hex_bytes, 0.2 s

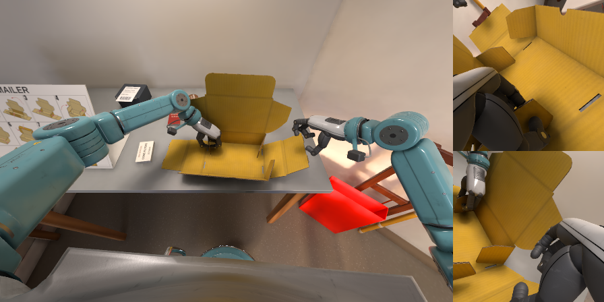R 236 405 317, -26 96 8, -47 -20 86, 26, tips 17 18 106, 16 75 107, 6 43 74. L -61 530 390, -1 100 -6, -99 0 13, 0, tips 24 -34 106, 20 -48 105, 6 -45 62. Base. Head 4 55. Camera 554, 0 82 57, 100 0 0

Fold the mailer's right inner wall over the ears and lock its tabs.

7136A87F6782861AF7BAA800800800800800800800800800800800800800800800FFF800800800800800800800800800800800800800800
